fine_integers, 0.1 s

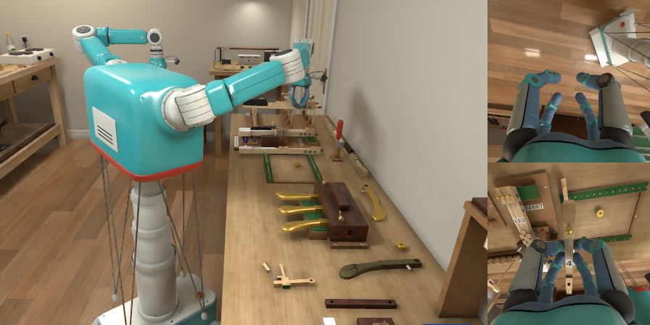R 585 -168 1071, -1 0 -100, -100 2 1, 15, tips 0 -14 122, 15 0 122, 0 15 122, -14 0 122. L 299 442 1069, 1 0 -100, 29 -96 0, 35, tips 0 25 123, 25 0 123, 0 -24 123, -24 0 123. Base. Camera -506 -1137 1460, 59 70 -41, 77 -64 2
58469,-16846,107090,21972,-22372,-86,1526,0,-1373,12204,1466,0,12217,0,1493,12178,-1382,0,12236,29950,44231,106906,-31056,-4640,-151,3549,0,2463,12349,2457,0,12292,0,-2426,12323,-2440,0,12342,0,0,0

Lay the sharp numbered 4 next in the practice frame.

58530,-16849,107088,21971,-22376,-92,20,0,-269,11605,-237,-100,11219,200,-7,11377,118,-150,11337,30013,44231,106878,-31059,-4635,-153,3580,0,2461,12353,2516,0,12296,0,-2391,12326,-2396,0,12323,5287,-219,830
